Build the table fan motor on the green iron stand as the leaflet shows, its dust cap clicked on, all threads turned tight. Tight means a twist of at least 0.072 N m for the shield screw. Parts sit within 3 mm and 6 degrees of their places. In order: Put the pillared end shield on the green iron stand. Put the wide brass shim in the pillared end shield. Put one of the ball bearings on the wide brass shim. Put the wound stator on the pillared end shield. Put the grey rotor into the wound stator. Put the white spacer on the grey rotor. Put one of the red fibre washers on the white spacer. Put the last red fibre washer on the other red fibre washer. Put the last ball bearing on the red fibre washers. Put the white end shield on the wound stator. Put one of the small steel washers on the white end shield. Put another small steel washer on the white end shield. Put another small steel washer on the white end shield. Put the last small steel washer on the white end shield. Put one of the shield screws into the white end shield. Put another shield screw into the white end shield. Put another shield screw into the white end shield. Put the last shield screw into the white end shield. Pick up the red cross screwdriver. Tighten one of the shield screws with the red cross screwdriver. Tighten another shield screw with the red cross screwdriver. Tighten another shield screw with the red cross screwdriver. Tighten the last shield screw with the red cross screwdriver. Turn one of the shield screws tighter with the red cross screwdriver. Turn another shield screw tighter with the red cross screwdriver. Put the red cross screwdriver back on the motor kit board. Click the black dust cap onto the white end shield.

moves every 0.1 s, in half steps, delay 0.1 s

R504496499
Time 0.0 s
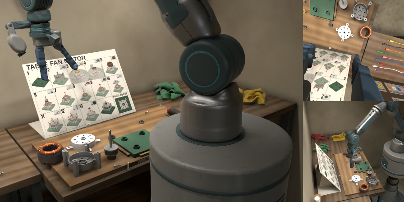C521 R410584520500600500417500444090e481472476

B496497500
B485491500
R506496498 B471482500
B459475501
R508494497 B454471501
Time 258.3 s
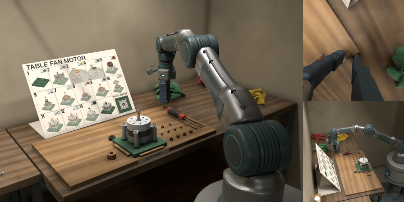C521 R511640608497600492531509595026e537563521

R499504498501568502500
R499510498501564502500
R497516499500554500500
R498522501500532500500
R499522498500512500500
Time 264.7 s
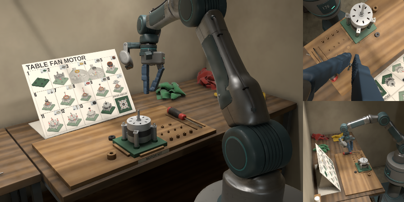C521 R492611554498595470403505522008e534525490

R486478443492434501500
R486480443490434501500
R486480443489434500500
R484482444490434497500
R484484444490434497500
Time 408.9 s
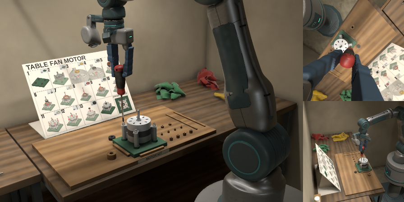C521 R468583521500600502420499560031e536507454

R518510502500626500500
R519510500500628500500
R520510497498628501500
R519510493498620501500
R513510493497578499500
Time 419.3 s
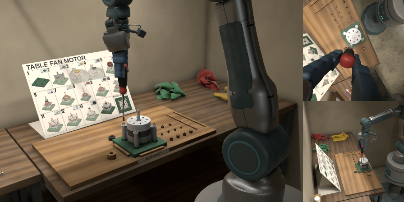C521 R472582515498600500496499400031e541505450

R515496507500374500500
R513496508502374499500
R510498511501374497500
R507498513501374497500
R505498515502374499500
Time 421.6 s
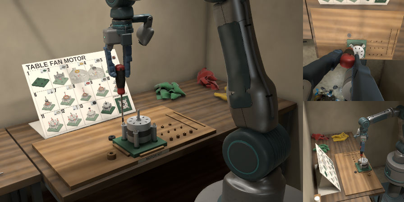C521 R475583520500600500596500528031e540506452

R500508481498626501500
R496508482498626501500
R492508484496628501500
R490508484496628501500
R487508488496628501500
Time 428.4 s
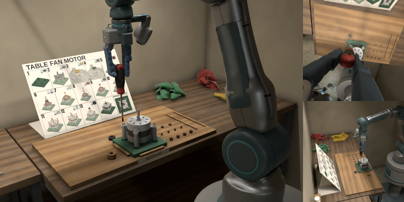C521 R474583522500600500588500547031e539506453

R507510485500594500500
R505510479498620501500
R501510478498626501500
R494510479496626501500
R491510480496626501500
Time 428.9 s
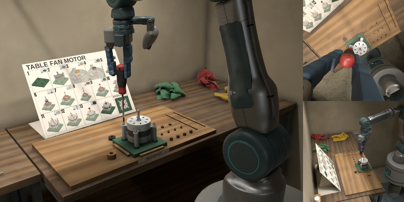C521 R475583518500600500593500464031e541505451

R485510482497628503500
R482510485497628503500
R482510492498628505500
R482510496498626505500
R483508500498626505500
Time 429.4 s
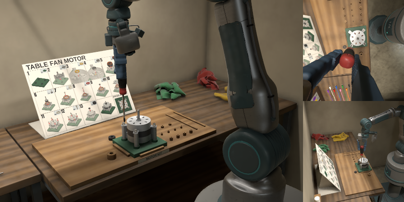C521 R471583516499600501499501400031e540505450

R484508504497626503500
R487508507497628503500
R488508508498628505500
R491508512499628504500
R494508513499626504500
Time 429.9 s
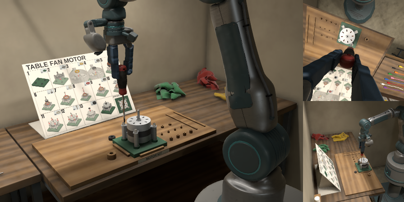C521 R468583518500600502410501456031e537506452

R498508513499626504500
R503508514500628506500
R505508515500628506500
R509508514500628506500
R510508511501626504500
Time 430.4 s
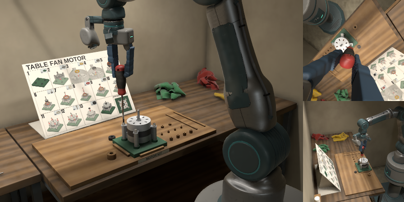C521 R469583521501600501414500550031e536507454

R513508508503628503500
R515508505503628503500
R518508502503628503500
R518508498503626503500
R518508496504620501500
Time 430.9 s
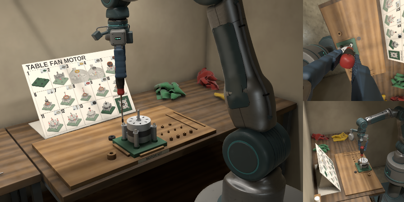C521 R472583523501600499506501600031e537507455

R511508496504578499500
R506508498504534499500
hold
hold
R504500501
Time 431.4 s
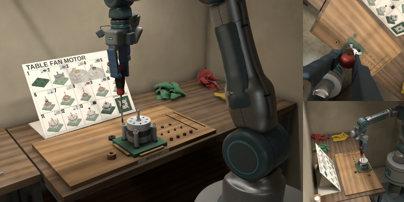C521 R473583522500600499550500587031e538506454

R503492501504492499500
R498490501504452499500
R490488497502406499500
R486492497500380500500
R486496497500374500500
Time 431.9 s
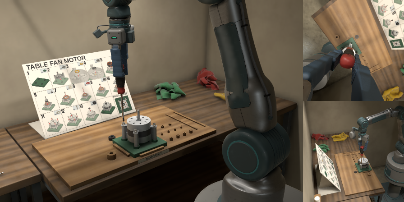C521 R472582522501600501509498600031e538506454

R489498493500374500500
R490498489502374499500
R491496486502376499500
R495496485500376500500
R497496486500374500500
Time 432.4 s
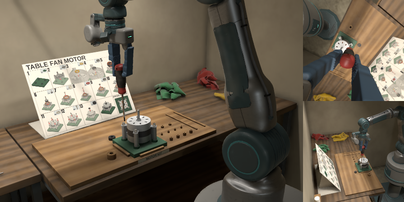C521 R469582520500600503416498554031e537506453

R501498485500374500500
R503498484499374498500
R507498483499374498500
R510498486501374497500
R512498487502374499500
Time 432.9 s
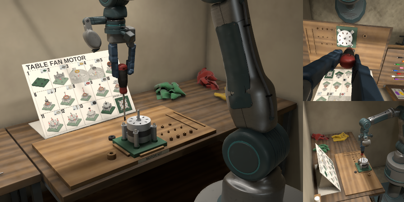C521 R469582517498600501414499449031e539506451

R514496491500374500500
R515498495499374498500
R516498498501374497500
R515498501501374497500
R516496503502374499500
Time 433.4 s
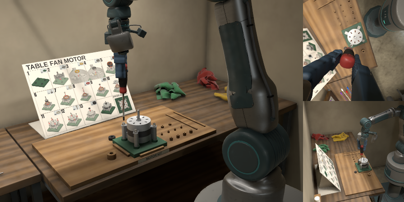C521 R472582515498600499506499400031e541505450

R515498505502374499500
R513498508502374499500
R510496511501374497500
R505496513501374497500
R503498514502374499500
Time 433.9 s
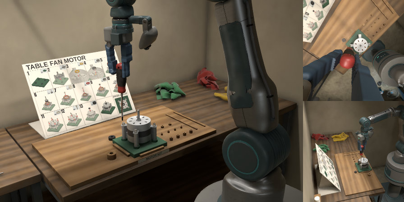C521 R475582518500600499592499461031e541505451

R500498513502374499500
R498496511502382499500
R496496508502422499500
hold
hold
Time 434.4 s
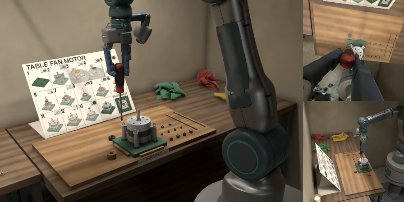C521 R474582521501600500588499547031e539506453

R503498497498500501500
hold
hold
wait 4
R502500499
R504502499
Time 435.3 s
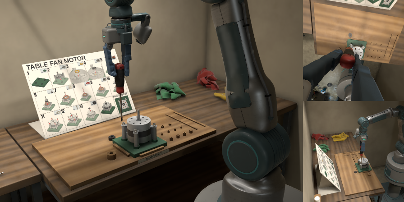C521 R474582521501600499588499547031e539506453

R504508499
R503510497501506502500
R504508492501548502500
R506506487500594500500
R504506482498620501500
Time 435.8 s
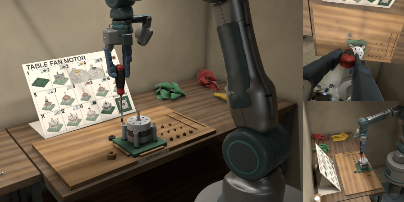C521 R475583520500600500593500537031e540506452

R501506480498626501500
R497506480498628501500
R491506482496628501500
R488506483496626501500
R485506486497626503500
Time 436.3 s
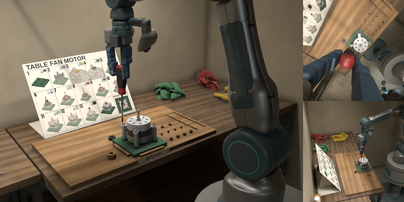C521 R474583516500600500577500436031e541505450

R484506491497626503500
R484506497497628503500
R484506502499628503500
R485506505499628503500
R488506508501626502500
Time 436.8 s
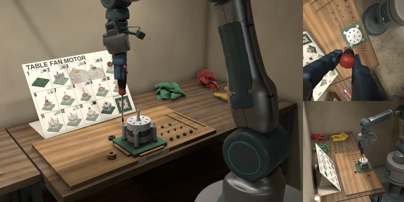C521 R470583515499600500477500403031e540505450

R490506512501626502500
R492506513501628502500
R497506516501628504500
R502506516501628504500
R504506518501626504500
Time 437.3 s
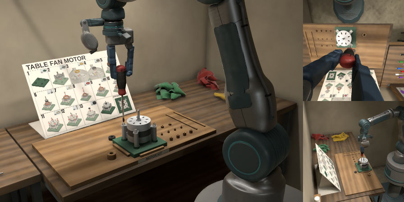C521 R468584518499600501403500476031e537506453

R508506516501626502500
R509506514501628502500
R514506510503628501500
R515506507503628501500
R518506504501628502500
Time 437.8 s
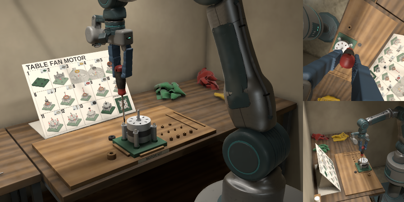C521 R469584522501600501435499576031e536507455

R518506502501628502500
R518506498501626502500
R517506494502618499500
R511506496502578499500
R506506498502534499500
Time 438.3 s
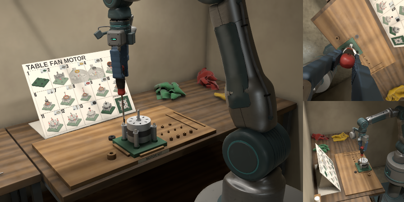C521 R473584522501600500536499593031e538506454

hold
hold
R504498499
R502490499502492499500
R498488501502452499500
R491488499502406499500
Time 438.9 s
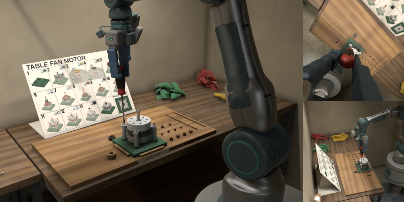C521 R474583522501600501548499588031e539506453

R487494498500380500500
R486496497500376500500
R487496494500376500500
R488496491502374499500
R492496488502374499500
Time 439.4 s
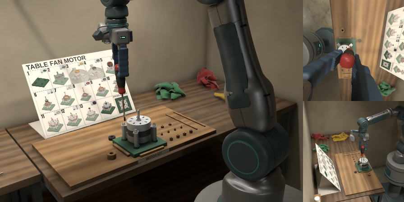C521 R470582522501600502456499590031e537507454

R493498486500374500500
R496498484500374500500
R498498484500374500500
R503496484499374498500
R507498485499374498500
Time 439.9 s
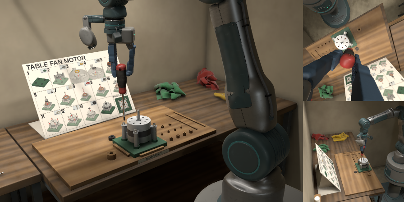C521 R468582519498600502400498501031e538506452

R510498486499374498500
R512498487502376499500
R514496491502374499500
R516496492502374499500
R516498496499374498500
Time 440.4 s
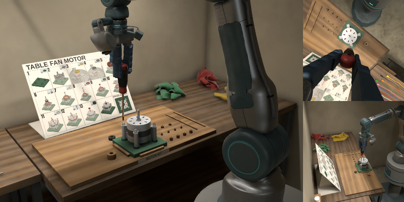C521 R470582515498600501453499412031e541505450

R517498500501374497500
R517498505501374497500
R515496505502374499500
R513496508502374499500
R510498511502374499500
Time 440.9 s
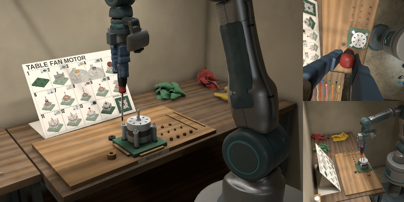C521 R474582516499600499566500425031e542505450

R508498512501374497500
R505498513501374497500
R500496513502374499500
R498496511502382499500
R498496507503424501500
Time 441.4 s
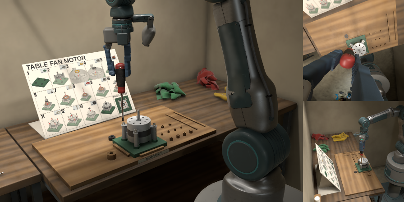C521 R475582519501600499599499515031e540506452

R501498502501468502500
R502498499
hold
R502496499500500500500
hold
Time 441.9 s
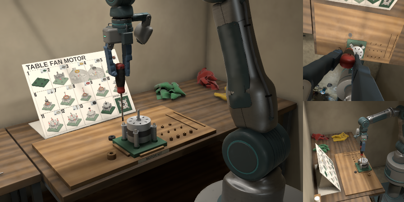C521 R475582520501600500588499547031e540506452

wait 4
R500502500
R500506500
R501512497
R503512497500508500500
R504508492500548500500
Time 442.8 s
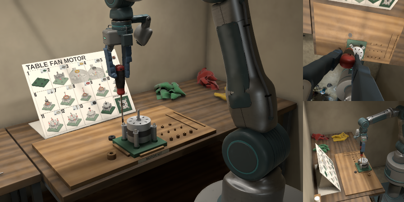C521 R475584520501600500588499547031e540506452

R504508488498594501500
R502508482498620501500
R501508480498626501500
R495508481498626501500
R491508482497628503500
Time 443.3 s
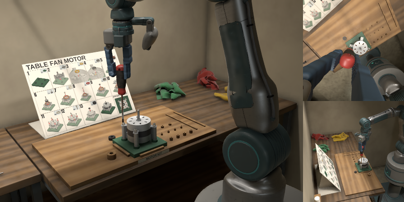C521 R475584517500600500589500454031e541505450

R486508484497628503500
R485508486497628503500
R482508492499626503500
R483506495499626504500
R484506502499626504500
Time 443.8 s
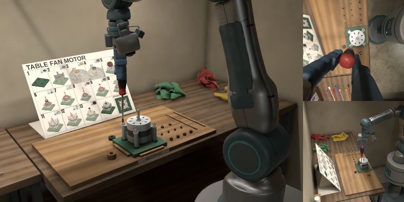C521 R472584515500600500510500401031e541505450

R485506505499628504500
R486506509499628504500
R487506511499628504500
R492506513499626504500
R495506515499626504500
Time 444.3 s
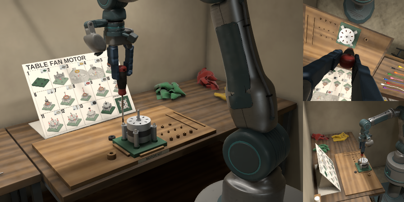C521 R468584517499600501411500455031e538506452

R499506515499626504500
R504506516501628504500
R505506515501628504500
R509506514501628504500
R512506510501626504500
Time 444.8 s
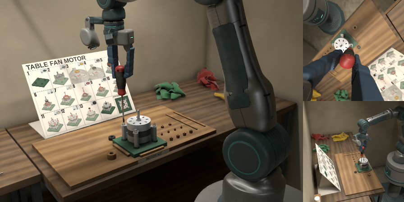C521 R469584521501600501414500550031e536507454

R516506509501626504500
R517506505503628501500
R518506502503628501500
R518506498503628501500
R518506496501620502500
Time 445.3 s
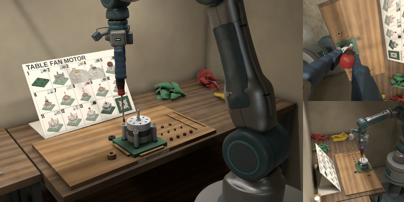C521 R472584522501600500505499600031e537507455

R511506496502578499500
R506506498502534499500
hold
hold
hold
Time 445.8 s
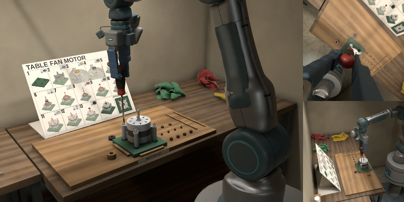C521 R474584522501600500550500587031e538506454

R504498499
R502490499502492499500
R497488499502450499500
R491488499502406499500
R487494498502380499500
R484496497500376500500
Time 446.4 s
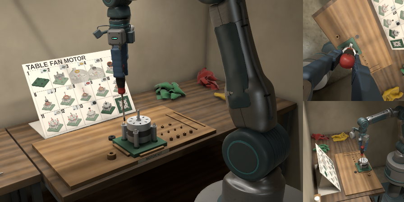C521 R472583522501600501509498600031e538506454

R487496494500374500500
R488496491500374500500
R492498488500374500500
R493498486500376500500
R496498484500374500500
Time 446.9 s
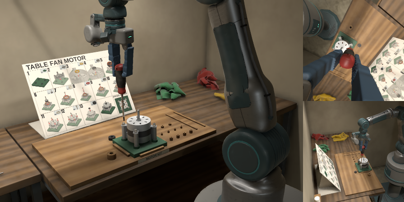C521 R469583520500600502415499553031e537507453

R500496483502374499500
R503496484502374499500
R507498483499374498500
R510498486499374498500
R512498487499374498500
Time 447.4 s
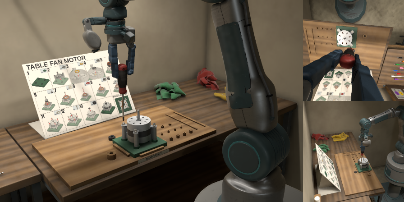C521 R469583516498600501414499449031e539506451

R514496491500374500500
R516498492502374499500
R518498498502374499500
R517498500501374497500
R517498505501374497500
